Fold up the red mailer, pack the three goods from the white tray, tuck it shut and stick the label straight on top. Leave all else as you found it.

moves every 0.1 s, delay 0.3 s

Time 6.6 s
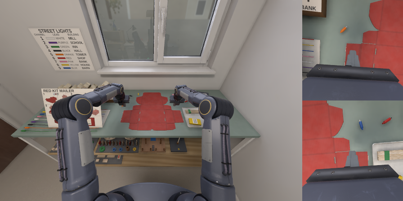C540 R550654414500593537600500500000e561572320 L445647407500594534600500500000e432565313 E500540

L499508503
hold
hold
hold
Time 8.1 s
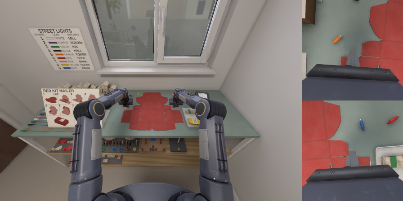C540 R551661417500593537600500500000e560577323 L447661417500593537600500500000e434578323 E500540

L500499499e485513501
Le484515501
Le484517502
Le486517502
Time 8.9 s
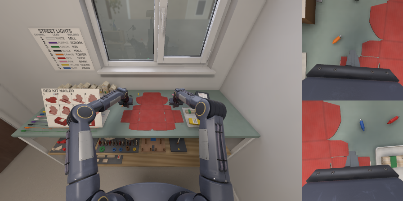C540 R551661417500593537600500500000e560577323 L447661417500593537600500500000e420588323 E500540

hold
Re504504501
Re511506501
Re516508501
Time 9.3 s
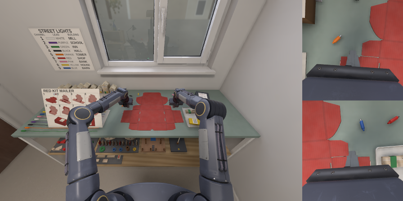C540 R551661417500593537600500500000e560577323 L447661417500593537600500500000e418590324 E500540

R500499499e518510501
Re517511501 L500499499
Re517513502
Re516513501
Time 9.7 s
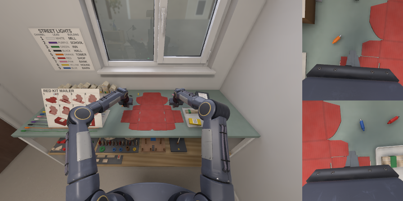C540 R551661417500593537600500500000e564578323 L447661417500593537600500500000e418590324 E500540

Re516515502
Re516516502
Re515517502
Re512516501
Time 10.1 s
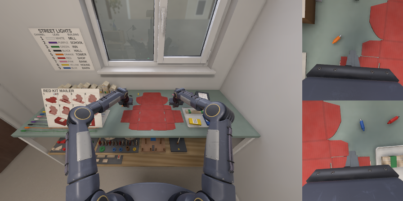C540 R551661417500593537600500500000e572582323 L447661417500593537600500500000e418590324 E500540

hold
hold
hold
hold
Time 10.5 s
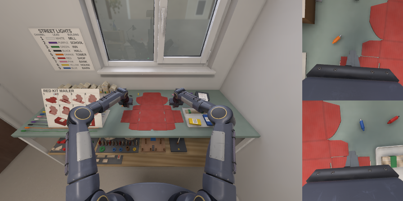C540 R551661417500593537600500500000e578589324 L447661417500593537600500500000e418590324 E500540

R505500481500500501500 L505501481
R509502466 L509502466
R508500472 L507500472
R502500490
R500500499500500500500
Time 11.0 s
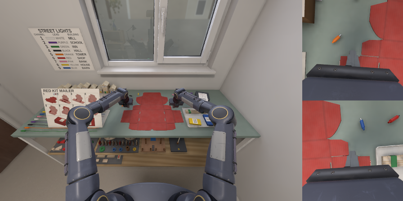C541 R551661414500593537600500500000e581587321 L448661414500593537600500500000e417588322 E500540

hold
hold
R500499499
hold
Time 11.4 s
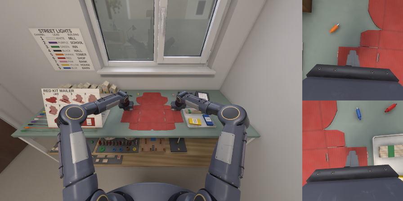C540 R553662407500593537600501500000e585583318 L449662408500593537600500500000e415584319 E500540

R500501499 L500500499
R500503499 L500502498
R500504498 L500505498
R500504498 L500505498
R500505498 L500505498
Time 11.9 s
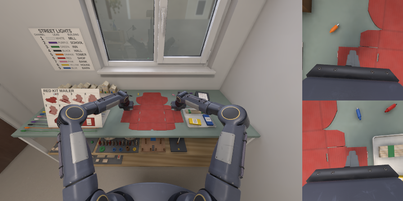C540 R553662408500593538600501500000e585583318 L449662408500593537600500500000e415584319 E500540

R500505499 L500504498
R500505499 L500505499
R500504499 L500505499
R500505499 L500505499
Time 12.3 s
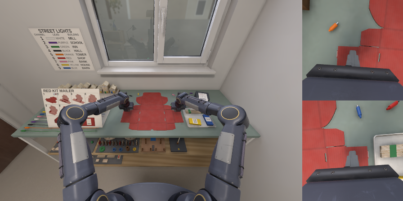C540 R553664407500593537600500500000e585583318 L449664408500593537600500500000e415584320 E500540

R500505499 L500504499
R500499499 L500499499
hold
hold
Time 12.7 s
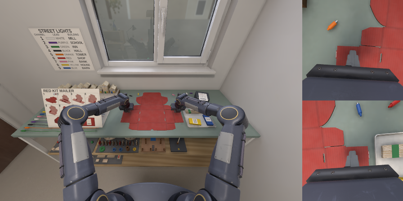C540 R553666407500593538600500500000e585584319 L449666407500593537600500500000e415585320 E500540

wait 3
R500502499 L500502500501501500500
R499505497 L499504498
R496505487 L495504488
R492505475 L491504475
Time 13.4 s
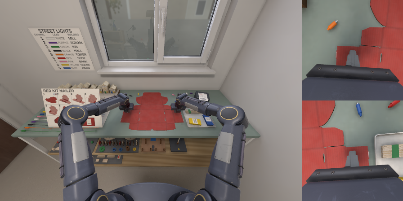C540 R553666407500593538600500500000e585584319 L449666407500593537600500500000e415585320 E500540

R493505466 L492504466
R496505464 L495504464
R499505463 L498504463
R500505462e506485485 L499504463e491486484
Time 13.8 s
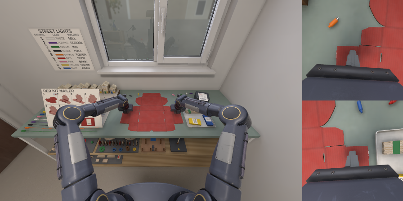C540 R552666403500592539600500500000e586581317 L448666403500592539600500499000e412582317 E500540

R500505461e506486485 L500504462
R500505462e504487486 L500504462
R500505462e503486486 L500504462
R501505463e502487487 L500504464
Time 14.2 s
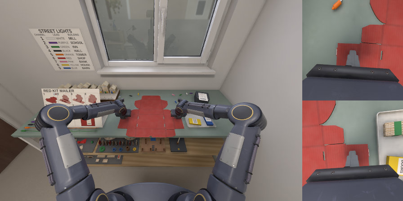C540 R551666389500592539600500500000e588572310 L447666389500592539600500499000e408573310 E500540

R501505476e501494493 L500504476
R500505489e500501500
hold
R500505496
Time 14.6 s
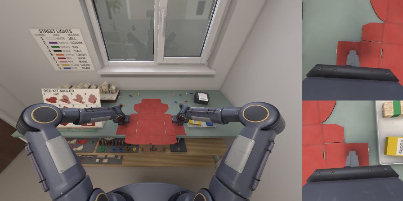C540 R551666375500592539600500500000e589565303 L447666375500592539600500499000e407566303 E500540

R500504496
R500499498 L499498499
R500494502 L500493503
R500493514 L500492515
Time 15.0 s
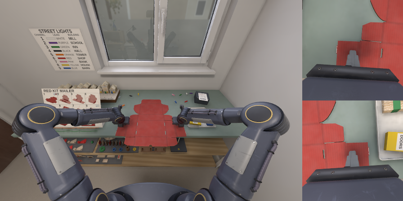C540 R551666373500592539600500500000e589564302 L447666373500592539600500499000e407566302 E500540

R501496524 L501496526500500499500
R500499529 L501499532
R500500527 L501500530
R500504516 L501505517
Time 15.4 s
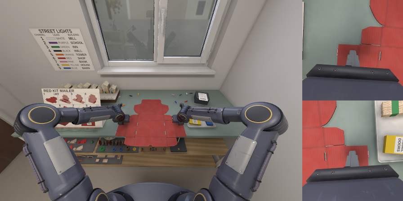C540 R551664377500593538600500500000e589565302 L447664377500593538600500499000e407566302 E500540

R500509503 L500509502
R500507490 L499507487
R500502481e503495494 L499502478e496493491
R500501480 L499501478e496494491
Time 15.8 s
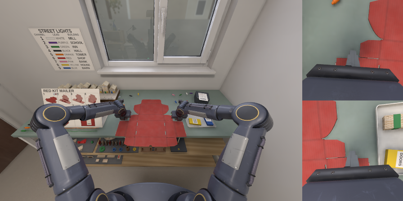C540 R551666386500593537600501500000e588570308 L447666387501593538600499499000e408572308 E500540

R500502485 L499501485
R500502491 L500501491
R500501492 L500501493
hold
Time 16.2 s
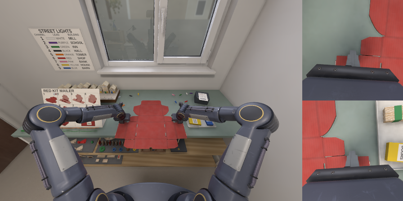C540 R551667380500592538600500500000e589568306 L447667380501592538600499499000e407570306 E500540

hold
hold
hold
Le493508502
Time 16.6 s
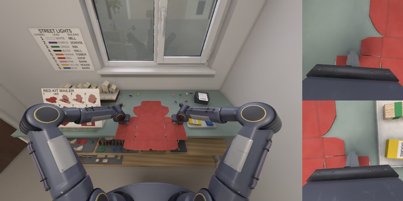C540 R551667378500592538600500500000e589567304 L447667378501592538600499499000e407568304 E500540

Le486515503
Le483519503
Le483521502
Le487518502
hold
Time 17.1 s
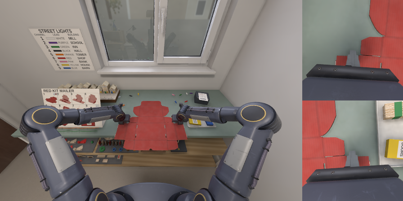C540 R551667378500592538600500500000e589567305 L447667378501592538600499499000e404571304 E500540

hold
hold
Re503505502
R500502498e510511503
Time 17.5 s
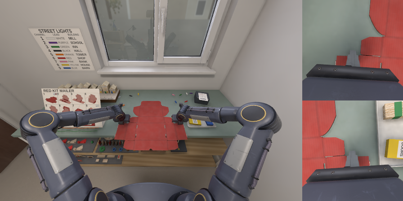C540 R551667378500592538600500500000e589567305 L447667378501592538600499499000e399577305 E500540

Re516517503
Re518520503
Re518522503
Re515521503
R500501499
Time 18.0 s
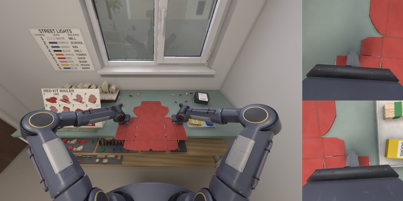C540 R551667378500592538600500500000e593570305 L447667378501592538600499499000e399577305 E500540

hold
hold
R499487511500500501500e501504502 L512491490500500501540
R497475524502500503500e500505504 L524482480500499501540
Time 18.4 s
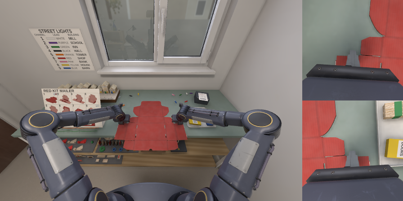C540 R551667378500593538600500500000e599577305 L447667378501592538600499499000e399577305 E500540

R493477535505499508500e502512507 L532484472501499500540
R489488541507498513500 L536493467501500500540
R489495544508498515500 L538498465501500500540e516491505
R490495545509498515500 L538498465501500500540e517493507
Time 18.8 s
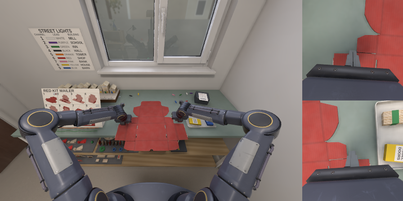C540 R550662383498592539600502500000e599578305 L452663374500592538600500500008e401573304 E500540

R489494545509498515500 L537498465501500500539e520494509
R489493545509498515500 L538498465502500500500e523495510
R489493544509498515500 L538499465e526496512
R488494544509498515500 L535500467501500500500e526499514
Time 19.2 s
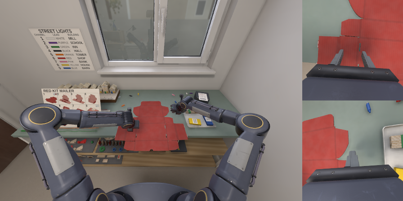C540 R546659399481587546598520504000e600589311 L465662361500592540600500500058e408568305 E500540

R486496544509498514500 L522508478
R484501542508498512500 L508517492
R478510535505499507500 L500516499
R475519527 L499510499
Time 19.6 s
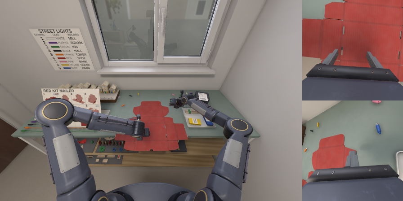C540 R540656421459572556590542511000e598605318 L484661345499591542600500500090e419566310 E500540

R481514515 L499505499
R492505506 L499504499
R495503504 L499502499
R488507506
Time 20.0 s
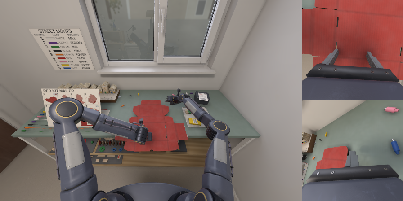C540 R532660437450563560584552516000e585619327 L486667343500591542600500500090e422569314 E500540

R482505505
R482501501
R488499499 L499497500
L499493501501500501500
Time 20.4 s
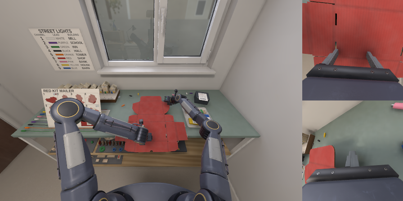C540 R529663439450563560584551516000e579621329 L486668343500591542600500500090e422570314 E500540

L499488507507500501500
L500485515513500500500
L500488526517500500500
L500496532518500500500
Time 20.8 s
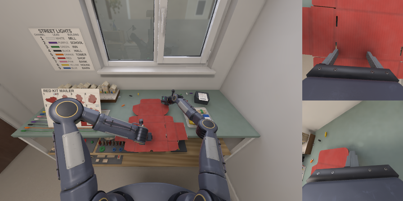C540 R523664440450563560584551516000e575621330 L486667343500591542600500500090e422569313 E500540

L500503528518500500500
L499508519517500500500
L500510509510500500500
L500510502
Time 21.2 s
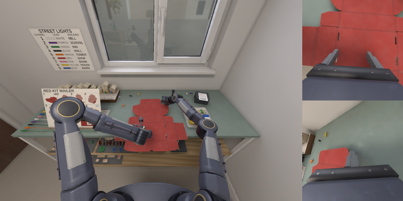C540 R523664441450563560584551516000e576621330 L486663353500579561600500500090e424568314 E500540

L500508499
R499499499500500501500 L499511498
R499494498499500502500
R499486496498499503500
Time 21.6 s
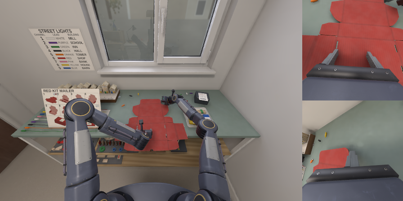C540 R523664441450563560584551516000e576621331 L486665359500568574600500500090e427575319 E500540

R498473493497497505500
R498464489495496508500e506492499
R498457484492495511500
R498456479490494512500
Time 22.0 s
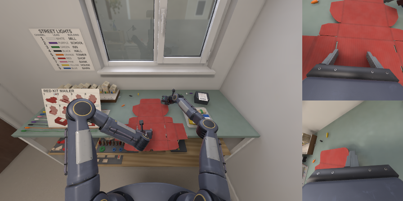C540 R523661440449562559583554516000e576620331 L486666359500566575600500500090e427575320 E500540

R497453474489494512500
R497454469488494511500
R497456465488494510500
R497459461488494508500
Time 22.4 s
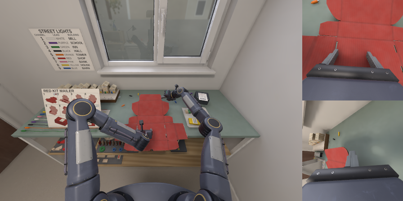C540 R523647435438560550575565515000e579615330 L486665360500566575600500500090e427575320 E500540

R497463458489494505500e519486488
R497467456490495504500e522487486
R497471452491495503500e526486482
R496475450492496501500e527486479
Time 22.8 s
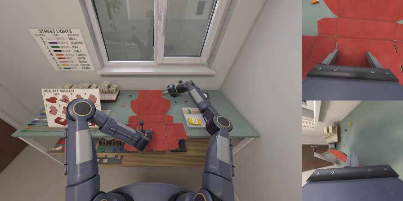C540 R522626420424557532562578507000e585607326 L486665360500566575600500500090e427575320 E500540

R496480448495497499500e528487477
R496485448497498498500
R497492455499499498500
R498497465499499498500
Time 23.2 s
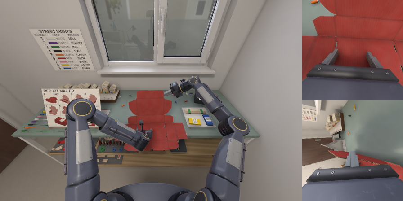C540 R522615402420557520559581501000e596601318 L486665360500566575600500500090e427575320 E500540

R498499472
R498499471500499499500
R498502462500499498500e516493478
R497506453499499497500e518492473
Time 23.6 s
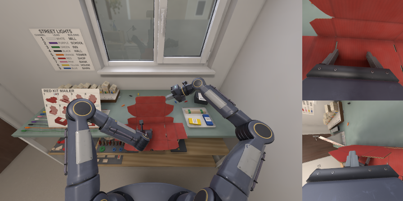C540 R520610381422560516561579500000e607595308 L486665360500566575600500500090e427575320 E500540

R497510451499499496500e517491471
R497513453499499497500e515493472
R497515460499499498500e512496477
R497515467499499498500e509498482
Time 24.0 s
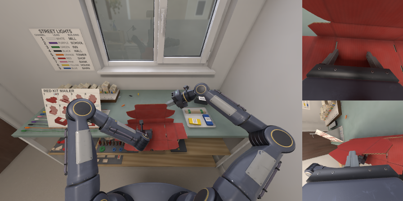C540 R520611365424563515563577500000e614591298 L486665360500566575600500500090e427575320 E500540

R498512476e506499487
R499508484e505501491
R499504491e502501496
hold
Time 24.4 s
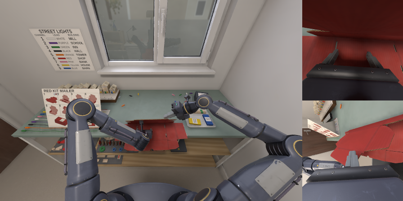C540 R519617349426566514566575500000e619588287 L486665360500566575600500500090e427575320 E500540

hold
R499500500500500499500
hold
hold
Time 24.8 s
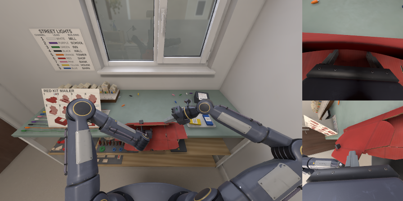C540 R519620343426566514567574500000e621589285 L486665360500566575600500500090e427575320 E500540

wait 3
R499500500
hold
R499500500
hold
hold
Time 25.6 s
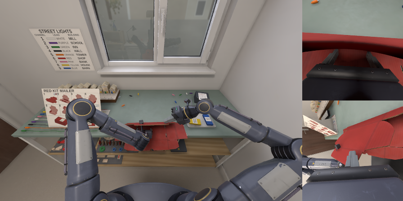C540 R519620344427567514567574500000e620588285 L486665360500566575600500500090e427575320 E500540

R516493512500500501500
R531488521
R531500508502501496500e507503487
R520516486504502490500e506491477
R508527472504503485500e502478472
R501533466505504483500e494468473 L497511497496500501500
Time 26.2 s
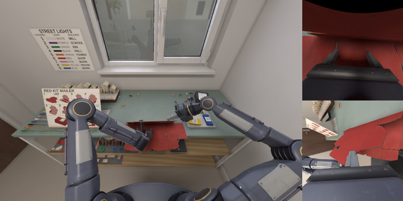C540 R525617348426566514567575499000e621590284 L486665360500566575600500500090e427575320 E500540

R497535465505504482500e488462476 L496512498490500501500
R497536465505504482500 L496513499483500501500
R493537469504503483500 L496514499479500501500
R489539472504502484500e461453505 L497514498479500501500e492500498
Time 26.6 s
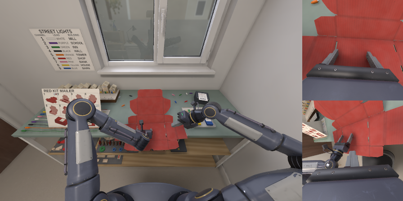C540 R530628339441578521580560501000e622582273 L486665360500566575600500500090e427575320 E500540

R486536478503502486500e464469524 L497514498481500501500
R484534482502501488500e472490542 L497514498483500501500
R482535485502501489500e472503557 L497514498483500501500
R483536488503501489500e468514566 L497513498483500501500
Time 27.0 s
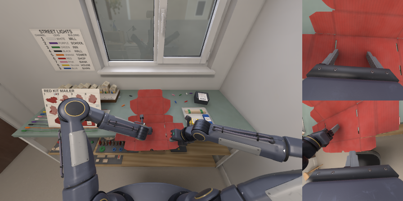C540 R528642327461588529591541500000e610562270 L486666361500580560600500500090e424572317 E500540

R485539491505501490500e463526572 L497513498483500501500
R491542503510502492500e465541572 L497513498483500501500
R495539513513503495500 L497512498484500501500
R497520513509502498500 L497512497489500500500
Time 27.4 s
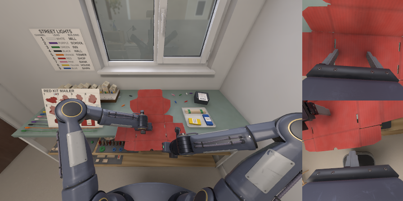C540 R521660319480592533598522500000e597562292 L486666361500593538600500500090e422573317 E500540

R499497510505501500500
R501481508503500500500
R500475506502500500500
R500471511 L497511497
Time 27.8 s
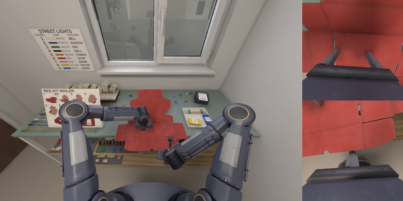C540 R518675321488588546599514499000e585579316 L486667360500598518600500500090e421577319 E500540

R500471516
R501474521498500500500
R502479523495499500500
R501484526494499500500
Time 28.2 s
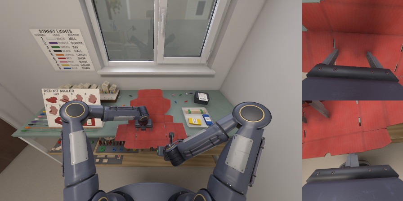C540 R519666325488587548599514500000e587569308 L486667361500598518600500500090e421577320 E500540

R500490527494499501500
R500497527494499501500
R500503526494500500500e505517514
R499506524494500500500
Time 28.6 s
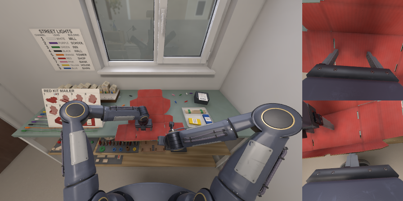C540 R519657333488590543599513500000e590562298 L486667361500598518600500500090e421577320 E500540

R499508519495499500500
R500506512
R500502505
R500500502500500500500
